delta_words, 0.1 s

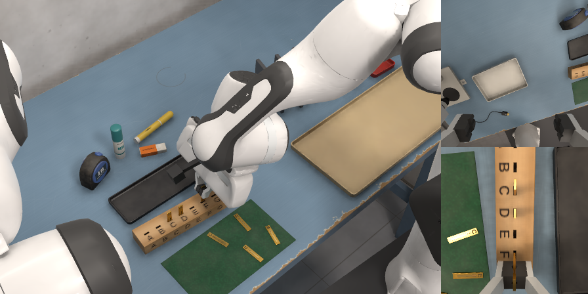R -26 1064 806, -30 93 -21, -58 0 81, 2. L -429 802 697, 2 99 10, 93 -6 36, 80. Camera 1138, 1 76 66, 100 -1 0

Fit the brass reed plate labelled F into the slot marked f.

R down 3 close 2 L right 0
